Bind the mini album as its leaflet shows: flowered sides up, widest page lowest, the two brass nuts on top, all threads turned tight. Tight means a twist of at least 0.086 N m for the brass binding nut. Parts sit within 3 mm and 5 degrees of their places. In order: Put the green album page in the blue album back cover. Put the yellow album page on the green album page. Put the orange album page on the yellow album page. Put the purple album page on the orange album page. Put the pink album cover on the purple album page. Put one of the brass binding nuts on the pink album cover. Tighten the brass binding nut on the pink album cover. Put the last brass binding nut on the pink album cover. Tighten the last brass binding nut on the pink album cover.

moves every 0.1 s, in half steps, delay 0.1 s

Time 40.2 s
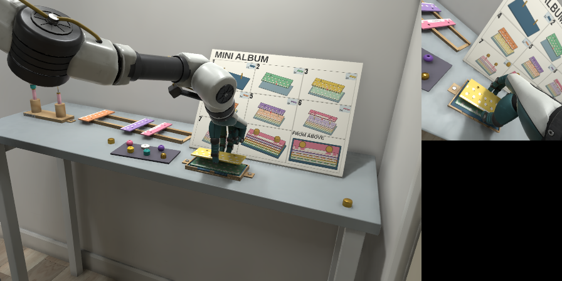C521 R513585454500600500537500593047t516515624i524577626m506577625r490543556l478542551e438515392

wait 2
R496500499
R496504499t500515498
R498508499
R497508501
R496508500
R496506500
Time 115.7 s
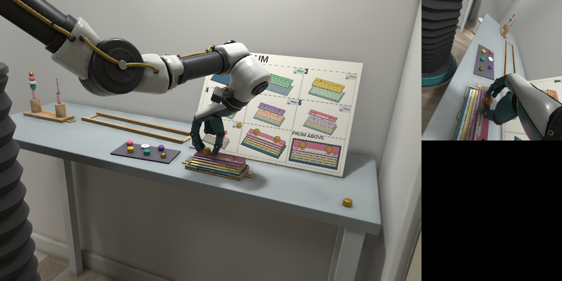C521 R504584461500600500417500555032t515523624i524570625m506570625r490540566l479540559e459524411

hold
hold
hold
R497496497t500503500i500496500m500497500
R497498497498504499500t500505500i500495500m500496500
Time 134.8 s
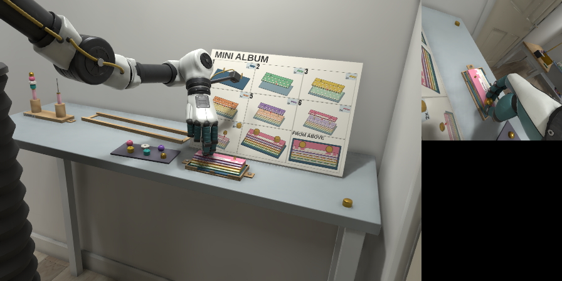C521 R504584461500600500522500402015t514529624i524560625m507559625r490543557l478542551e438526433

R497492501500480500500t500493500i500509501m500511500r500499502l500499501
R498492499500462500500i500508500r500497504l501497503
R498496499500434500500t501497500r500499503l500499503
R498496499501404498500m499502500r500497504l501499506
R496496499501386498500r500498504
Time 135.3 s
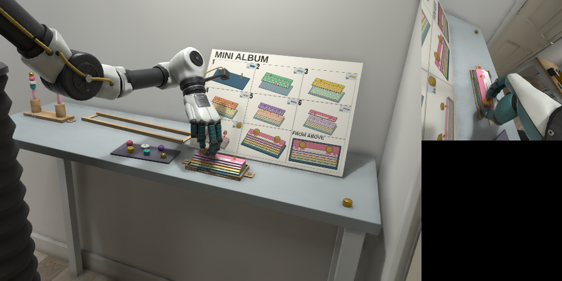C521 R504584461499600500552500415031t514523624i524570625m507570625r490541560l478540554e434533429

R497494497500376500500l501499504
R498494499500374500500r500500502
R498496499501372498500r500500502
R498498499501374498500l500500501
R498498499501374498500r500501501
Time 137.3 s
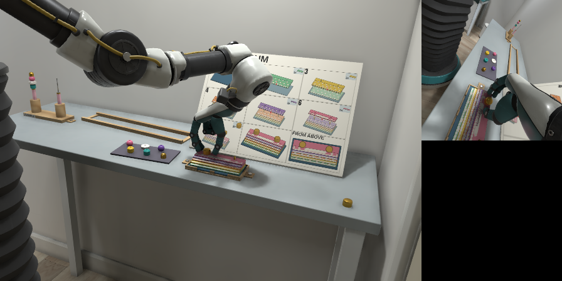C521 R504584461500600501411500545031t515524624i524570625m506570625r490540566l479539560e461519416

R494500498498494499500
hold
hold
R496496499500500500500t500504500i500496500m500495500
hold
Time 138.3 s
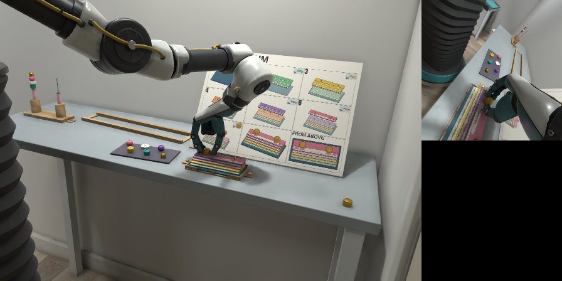C521 R504584461500600500409500542019t515528624i524564625m506562625r490540566l479539560e461517418

Rt500504500i500496500m500495500
Rt500504500i500501500m501500500
R496498499t500501500i499500500m500499500
Rt501510497i499495498m500495497r500500499l500500499
Rt502519493i499490497m499489495r500500497l501500497
Rt503525490i499487495m499486493
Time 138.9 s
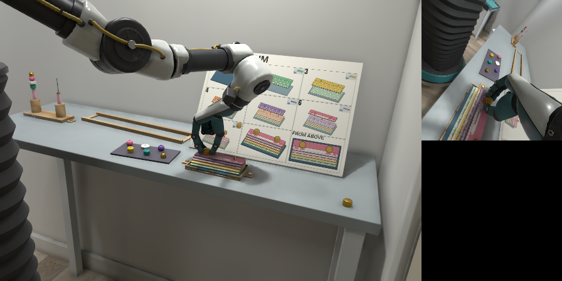C521 R504584461500600500409500542013t515532624i523561625m506559625r490540565l479539559e461517418

Ri498488496m499487494r500500497
Rt502523491r500500497l501500498
Rl500500498
Ri498488496r500500497l500500498
Rr500500497l500500498
R496498499500508500500
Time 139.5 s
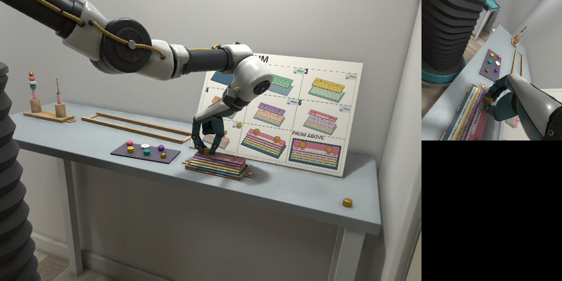C521 R504585461500600500409500542010t515533624i524560625m506558625r490540560l479539555e461517418

R496498499500522500500r500501498l500501498
R496498499500540500500
R497498497501556498500
R497498497501572498500t504523491r499501499l500501498
R497498497500584500500
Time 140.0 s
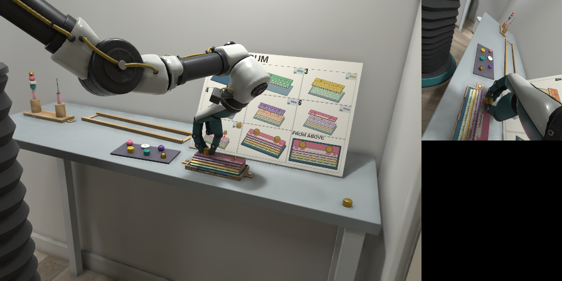C521 R504585461501600499425501566010t512534624i524559625m506558625r491541558l479540553e458526409

R496498499502588501500
R496498499502590501500t508523491r500501499l500501499
R496498499501590498500
R496498499501590498500
R496498499501590498500
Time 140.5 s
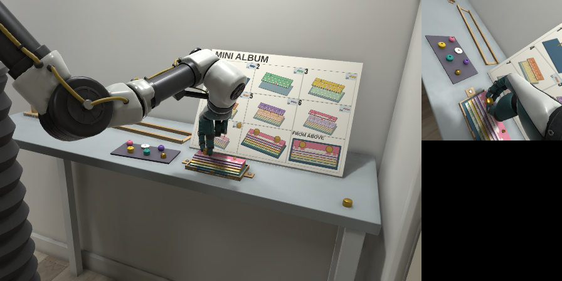C521 R504585461500600499488501599010t511534623i524559625m506559625r490542556l478542551e450540389

R496498499500590500500
R498498499500580500500t510523491m500487494r500501500
R498496499500564500500
R498498499501550498500
R496498499500544500500t512523491
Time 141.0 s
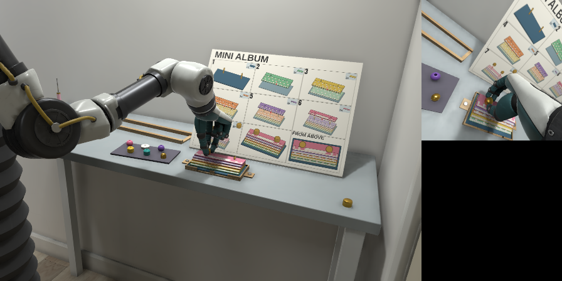C521 R504584461500600500550500587009t510534623i524559625m507559625r490543556l478542551e437547386

R496496499500542500500
R496496499498542499500
R498498499498542499500t513523491i497489496
R498498499500542500500
R498496499500532500500
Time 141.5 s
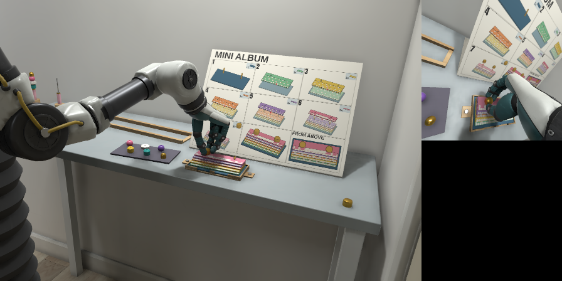C521 R504585461500600500576500564010t512534623i524559625m507559625r490543556l478542551e429550390

R498496499500518500500
hold
R496498499t513523490i497488495m499486493
hold
R496496499t510517495i498491497m499490496
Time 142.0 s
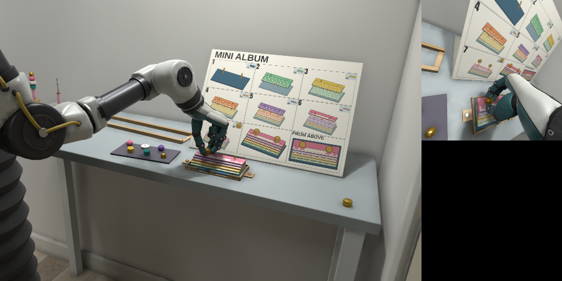C521 R504585461500600500583500556010t513534623i524559625m507559625r490543556l478542551e427551393

R496494499500500500500t502505499i499497499m499497499
R496492499500496500500t499499500i500501500m500501500
R498492499500492500500t499497500i500504500m500504500
R500492500500486500500t500495500i500505500m500507500
R499492502500470500500t502490500i500510500m500511500r500498504l500499501
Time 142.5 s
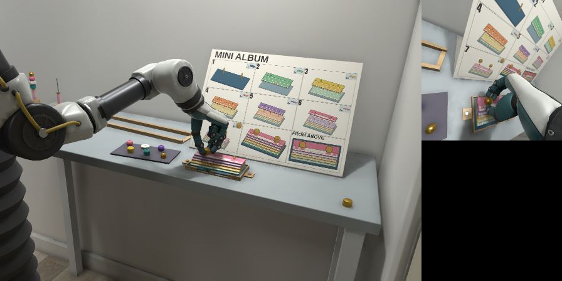C521 R504584461500600500580500560017t512531624i525563625m507563625r490543556l478542551e428550392

R497494501500450500500t502492500i499509500r500499504l501498505
R498494499500430500500t502495500i499505500m500504500r500498507l501497505
R498494499500416500500l501498506
R499496502500408500500r500499505
R497500501502414501500r500500502l500500503
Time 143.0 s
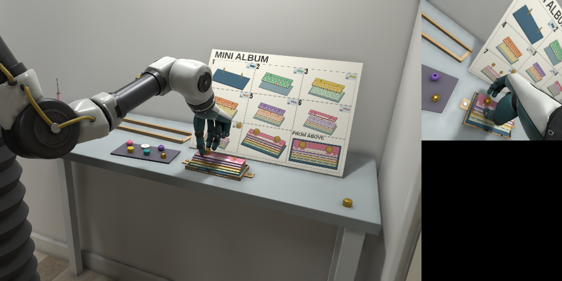C521 R504583461501600499541501591032t514523624i524571625m507571625r490540563l479539557e436548386

R497500501502446501500r500500502
R497502501l500500502
hold
R496498500500498500500
R498496499
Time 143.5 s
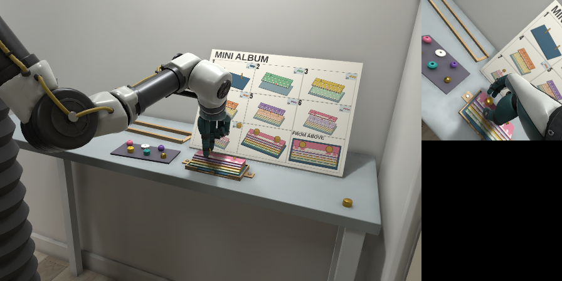C521 R504584461500600500510500600032t514523624i524570625m507570625r490540566l479539560e444543385

R498498499500500500500
R498498499m500498500
Rt501504500i500496500m500495500
Rm500495500
Ri500496500m500495500
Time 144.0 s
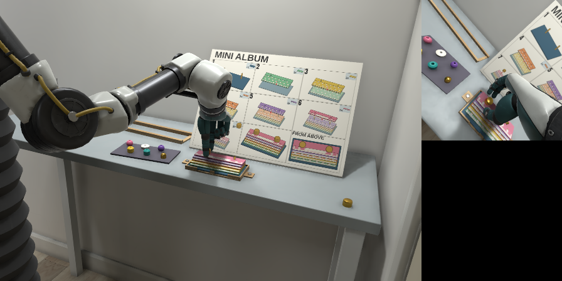C521 R504585461500600500510500600028t515525624i524569625m507567625r490540566l479539560e444543385

Rt500503501i500496500m500495500
Ri500496500m500495500
Rt500503500i500496500m500495500
Rt500505500i500496500m500494500
Rt500506499i500496500m500499499
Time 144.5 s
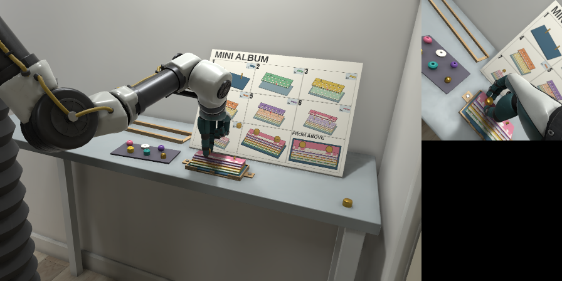C521 R504584461500600500510500600018t515529625i524563625m507561626r490540566l479539560e444543385

Rt500505500i500495500
Rt500501500i500499500m499497499
R498498499t501510497i499496498m499491497r500500499l500500499
Rt502519493i498491496m499487495r500500497l501500497
Rt502523491i498489496m499486494
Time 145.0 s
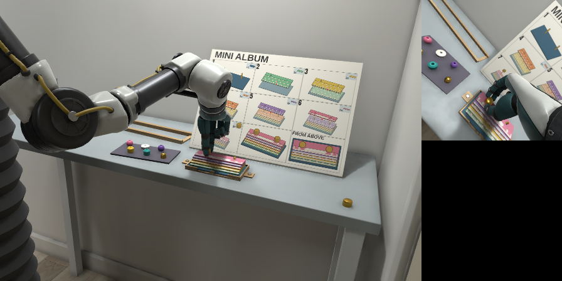C521 R504584461500600500510500600012t515532624i524560625m506560626r490540565l479539559e444543385

Rt502523491i498489496r500500497l501501497
Rr500500497l501500497
Rt503523491i497489496m500487494
Rr500500497l500500498
Rr500500497l500500498
hold
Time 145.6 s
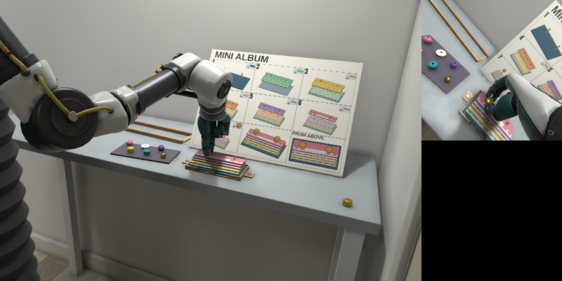C521 R504585461500600500509500600010t515534624i523560625m506558625r491540560l479539555e444543385

R497496501500504500500t502523491i498488495r500501498l500501498
R497496501500516500500
R500498500500530500500
R498498499500540500500i498488496r499501499l500501499
R498498499500542500500
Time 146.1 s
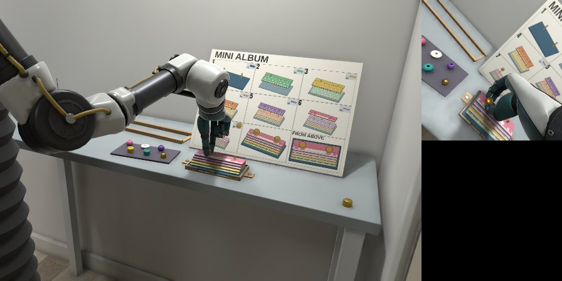C521 R504584461500600500519500598010t514534624i524559625m506559625r491541558l479540552e443544385

R498498499500542500500
R498498499500542500500t506523491i498490496m499487494r500501499l500501499
R499498497500542500500
R499498497500538500500
R501498498500526500500t509523491m500485493r500501499
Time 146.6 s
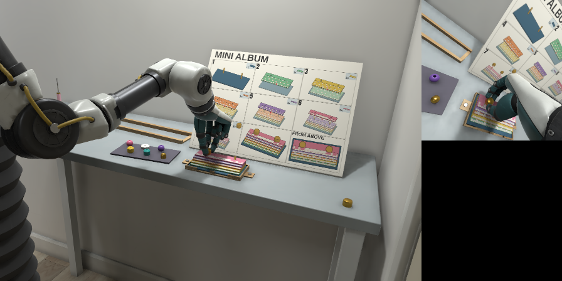C521 R504584461500600500554500584010t510534623i524558624m506560626r490542556l478542551e434549387

hold
Rt512523491
hold
Rt510522491m498486494
Rt505511497i498495499m499493498
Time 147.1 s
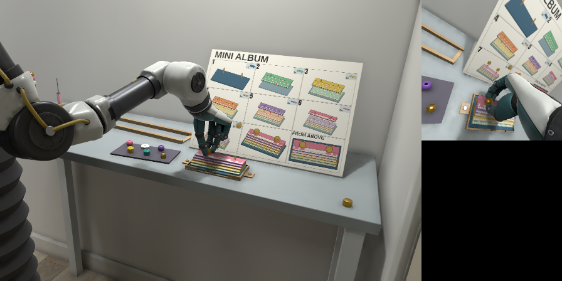C521 R504584461500600500561499579011t511533624i524559625m508560625r490543556l478542551e433549387

Rt499500500i500501500m499500500
Rt500498500i500502500m500502500
Rt500496500i501504500m500504500
Rt502490500i500510500m500511500r500498502l500499502
Rt504489500i500511500m500512500r500499503l500499503
Rt504493500i499507500m499511500r500498507l501498506
Rt503499500i499502500m499503500l500499504
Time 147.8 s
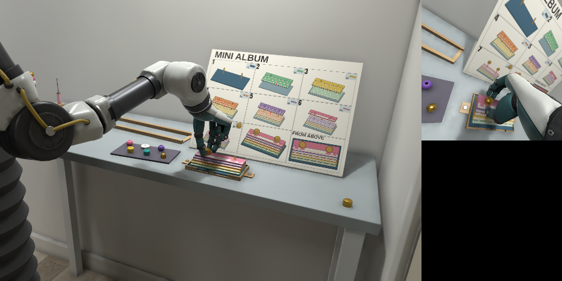C521 R504585461500600500561500579033t513523624i525570625m508571625r490541558l478541553e433549387

Rm499498500
Rr500500502l500500502
Rr500500502
Rr500500502
Rr500500502l500500502
Rr500500502
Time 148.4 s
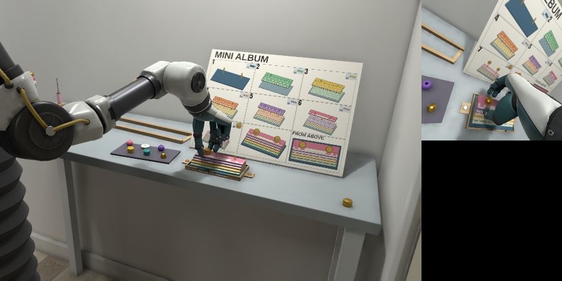C521 R504585461500600500561500579032t515523624i524570625m506571625r490540565l478540559e433549387

hold
Rl501499501
R499498502
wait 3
R496476499
R496458499
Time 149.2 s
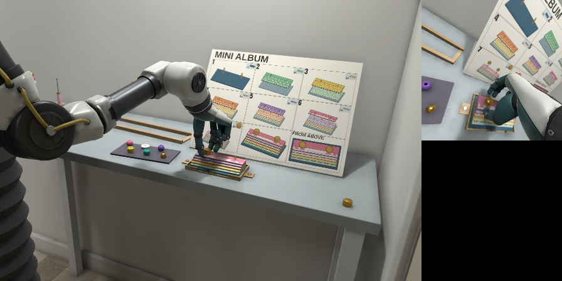C521 R505585461500600500561500579032t515523624i524570625m506571625r490540566l479539560e433549388

R498460499
hold
hold
hold
B501496500
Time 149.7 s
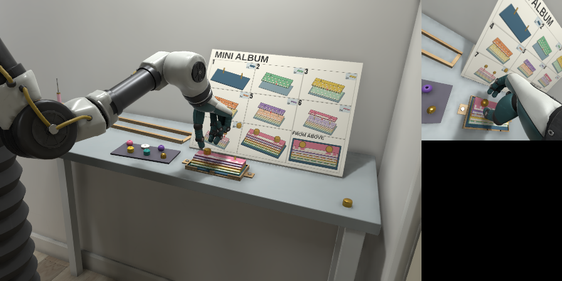C521 R504579461500600500561500579032t515523624i524570625m506571625r490540566l479539560e434548388

B504485500
B507472499
B509462499
B509460499
B508467500
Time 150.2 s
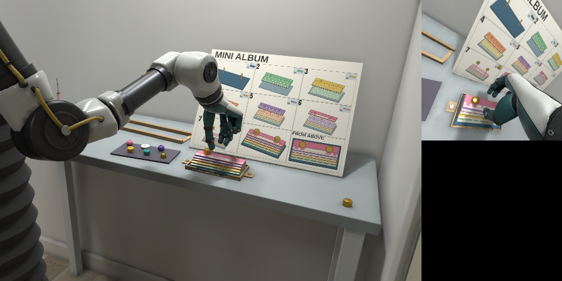C521 R516579456500600500561500579032t515523624i524570625m506571625r490540566l479539560e448548381

B505481500
hold
R481488510499500497500
hold
hold
